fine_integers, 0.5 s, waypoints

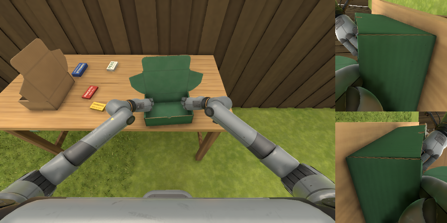R 613 -121 44, 75 6 -66, -8 100 0, 6, tips 19 37 123, 25 59 123, 6 59 123, -14 60 120. L 605 123 41, 75 3 -66, -4 100 0, 4, tips 16 -35 124, 24 -55 124, 6 -55 124, -13 -54 120. Base. Head 0 54. Camera 121 0 644, 59 0 -81, 0 -100 0
61308,-12128,4373,-971,22890,438,607,1936,3659,12265,2463,5906,12320,560,5926,12341,-1376,6003,11996,60476,12262,4057,-403,22927,230,384,1636,-3465,12383,2423,-5514,12408,560,-5485,12449,-1323,-5424,12050,0,0,0,17,9468

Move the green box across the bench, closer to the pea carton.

61423,-12096,3573,-971,22757,453,0,1740,3930,12212,2564,5926,12346,560,5779,12309,-1379,5961,12090,60477,12233,3462,-404,22796,204,0,2022,-6195,11275,2323,-4515,12108,560,-4743,12064,-1323,-4826,11750,0,0,4,-7,9456
